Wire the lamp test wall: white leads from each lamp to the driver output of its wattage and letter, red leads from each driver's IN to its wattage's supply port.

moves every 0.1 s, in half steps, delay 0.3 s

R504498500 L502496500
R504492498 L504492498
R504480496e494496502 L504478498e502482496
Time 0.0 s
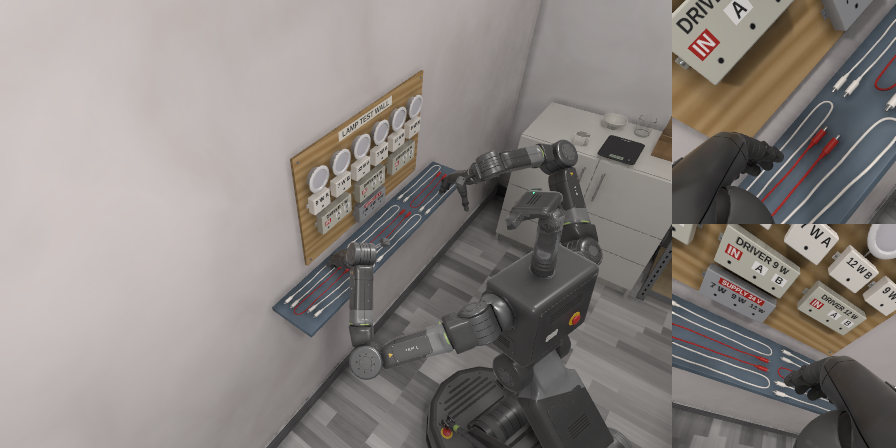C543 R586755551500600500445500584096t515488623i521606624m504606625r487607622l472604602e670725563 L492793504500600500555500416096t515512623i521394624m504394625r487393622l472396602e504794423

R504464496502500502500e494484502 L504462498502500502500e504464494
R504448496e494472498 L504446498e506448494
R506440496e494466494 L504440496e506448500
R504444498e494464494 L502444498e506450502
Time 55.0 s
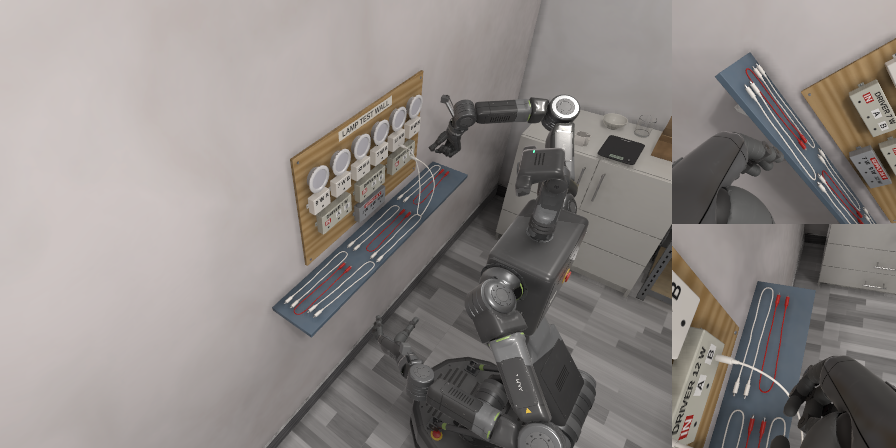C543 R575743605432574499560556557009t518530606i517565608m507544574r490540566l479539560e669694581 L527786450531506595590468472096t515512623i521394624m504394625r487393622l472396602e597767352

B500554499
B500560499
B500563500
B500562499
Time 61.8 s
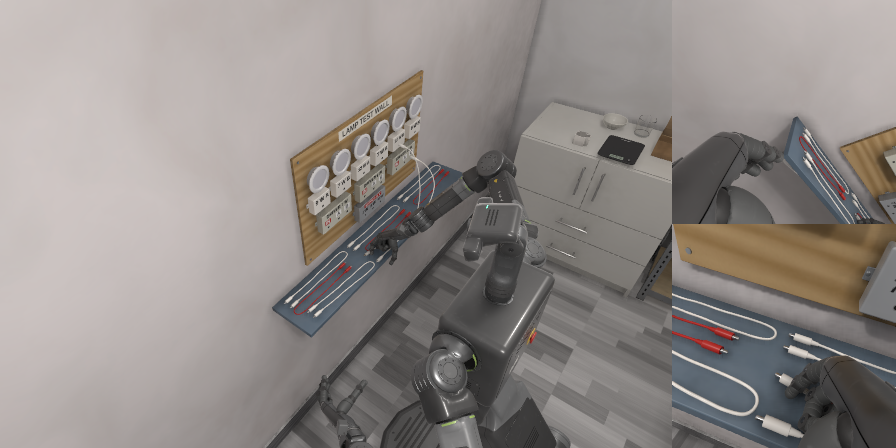C543 R524815542475590465423503564049t515504623i515592624m506544574r490540566l479539560e613719544 L487786402532506595590468472096t515512623i521394624m504394625r487393622l472396602e556767304

R492520504t501511485i501485486e460488496
R488516503t502511488i502488492e454482494
R490514502t501512494i501489498e458486494
R494516498i501489500e464490494
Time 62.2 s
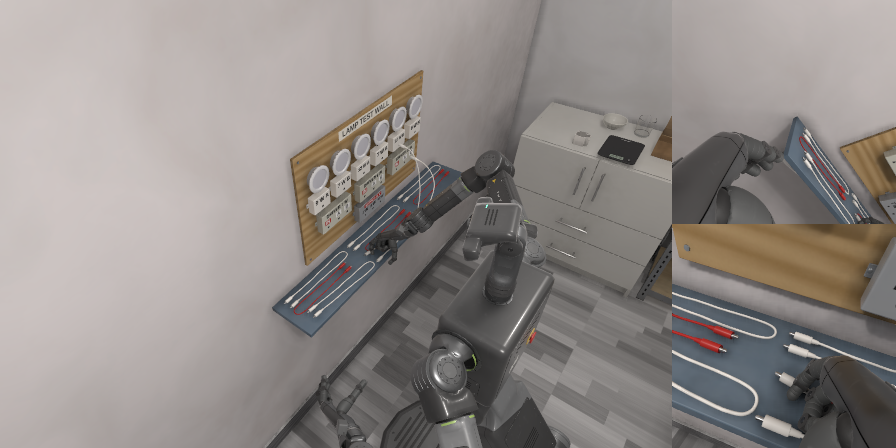C543 R524816542476590465423504564044t515507621i515588619m506544574r490540566l479539560e611719544 L487786402532506595590468472096t515512623i521394624m504394625r487393622l472396602e556767304

R498514500t501510499i501496500e478496497
Ri501496501e488496497
R504508500t499499499i500497499m500500499r500500499l500500499
Rt500505497i501488496m500500497r500500497l500500498
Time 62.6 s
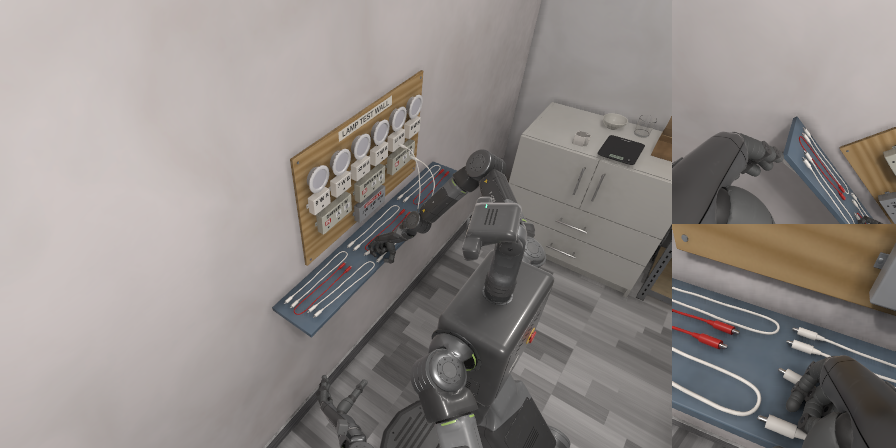C543 R522819542476591465423505564018t517523607i517568607m506544574r490540566l479539560e603717543 L487786402532506595590468472096t515512623i521394624m504394625r487393622l472396602e556767304

Rt501514494i503482492l501500497
Rt502517493i503484493m500500497r500500497
Rt501512496i501489497m500500497r500500497l501501497
Rt501508498i500491498m500500497r500500497
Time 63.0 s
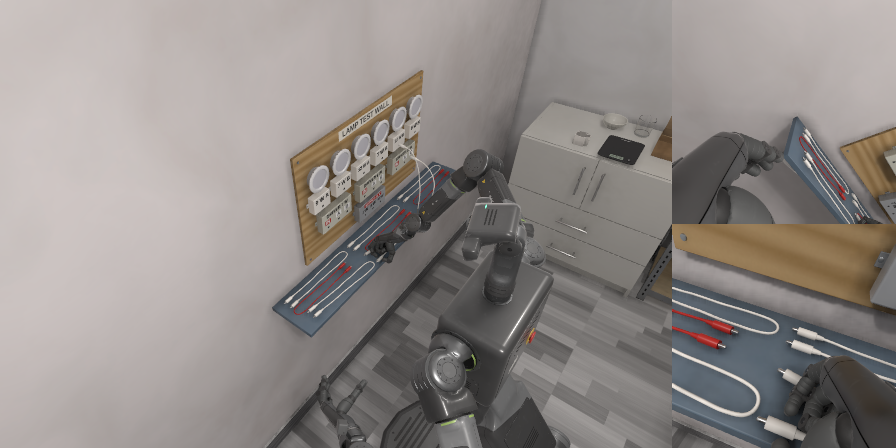C543 R522820542476591465423505564010t517528605i518562605m507544573r490540565l479539559e602716543 L487786402532506595590468472096t515512623i521394624m504394625r487393622l472396602e556767304

Rt500505498i499493498m500500497r500500497l500500498
Rt501511494i500488493m500500497r500500497l500500498
Rt501514492i502485490m500500497l500500498
Rt502515491i504483489m500500497r500501498l500501498
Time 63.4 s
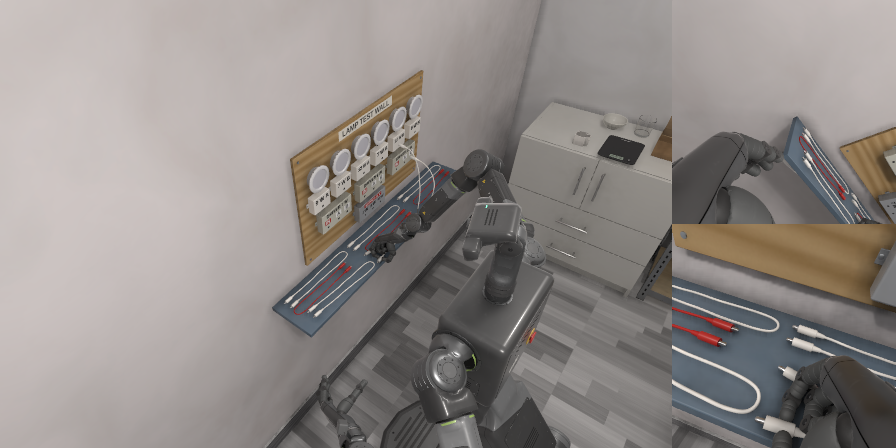C543 R522820542477591465423505564001t518533605i521555606m507544569r490540561l479540555e602716543 L487786402532506595590468472096t515512623i521394624m504394625r487393622l472396602e556767304

Rt501517490i503481488m500500497
Rm500501498r500501499l500501499
R500502502m500501498r499501499l500501499
R500478502
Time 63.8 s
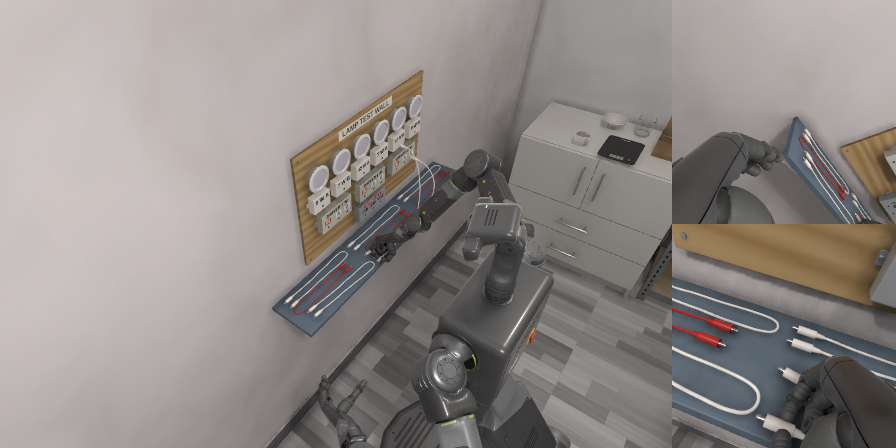C543 R522820542476591465423505564000t518535605i519555606m507544565r490540558l479540553e602716543 L487786402532506595590468472096t515512623i521394624m504394625r487393622l472396602e556767304

R500458500
R498458502t501515491i503483487r500501499l500501499
Rt501511494i503486490
Rt500506496i502490493m500501499r500501499l500501499
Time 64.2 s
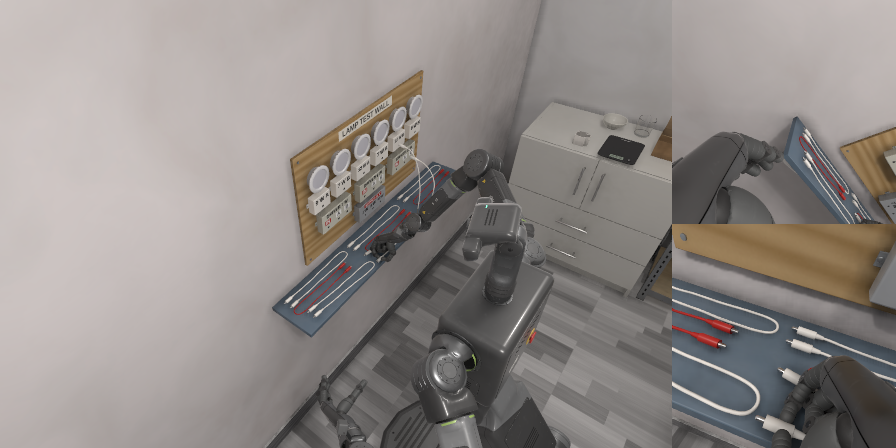C543 R522819542477591465423505564000t518535606i519555608m507545563r490541557l478541551e602715542 L487786402532506595590468472096t515512623i521394624m504394625r487393622l472396602e556768304

Rr500501499
Rt500506497
Rm500499501r500501500
R498496500
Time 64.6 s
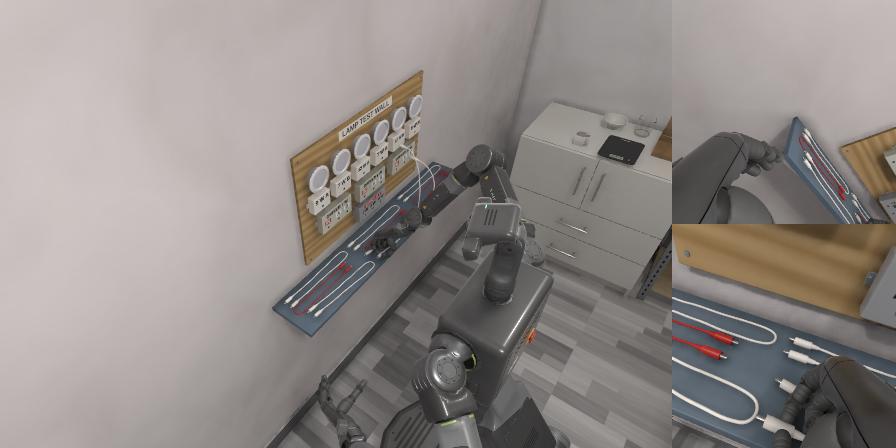C543 R522814542477591465423505564000t518535606i519555608m507545562r490542556l478542551e603710541 L487786402532506595590468472096t515512623i521394624m504394625r487393622l472396602e556767304

R498484498494508500500
R498470494486520499500
R496450492478532497500e495448480
R497438488472540497500e493434472
